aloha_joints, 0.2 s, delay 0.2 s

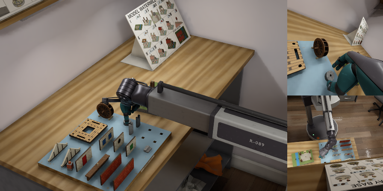R joints 17 91 210 -33 -73 64, 750 -304 901, -1 0 -100, 24 -97 0, 42, tips 15 19 122, 24 76 123, 6 76 123, -9 31 78, -18 32 70. Torso joints 592. Base. Camera 336 1049 1954, 20 -80 -56, -97 -24 -2
[0.293, 1.585, 0.210, -0.577, -1.276, 1.113, 0.45, 0.015, 0.019, 0.122, 0.024, 0.076, 0.123, 0.006, 0.076, 0.123, -0.009, 0.031, 0.078, -0.018, 0.032, 0.070, 0.592, 0.000, 0.000, 0.000]

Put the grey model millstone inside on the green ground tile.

[0.296, 1.562, 0.210, -0.568, -1.252, 1.131, 0.45, 0.015, 0.019, 0.122, 0.024, 0.076, 0.123, 0.006, 0.077, 0.123, -0.009, 0.031, 0.077, -0.018, 0.032, 0.070, 0.592, 0.000, 0.000, 0.000]
